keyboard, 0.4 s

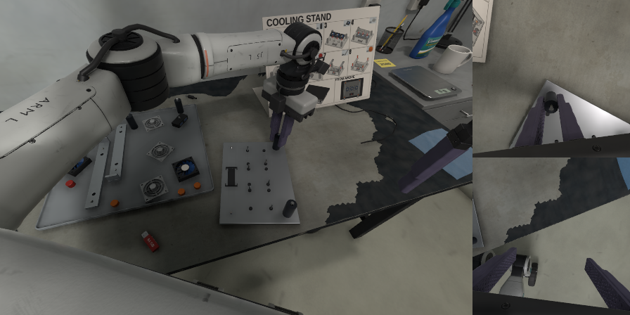R 366 302 162, 0 100 0, 97 0 -25, 128. L 122 420 402, 0 100 -1, 61 -1 -79, 22. Base. Head 15 52. Camera 469, 0 78 62, 100 0 0

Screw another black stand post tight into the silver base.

L> q1 z12
